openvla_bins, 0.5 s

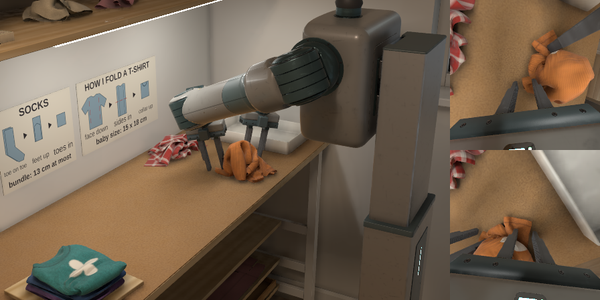R 94 25 2270, -18 95 27, 95 9 30, 39. L -31 54 2200, 23 87 44, 96 -13 -25, 38. Base. Camera 892, -1 -93 -37

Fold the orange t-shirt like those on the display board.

128 130 128 128 128 128 72 129 130 129 128 128 128 69 128 128 128
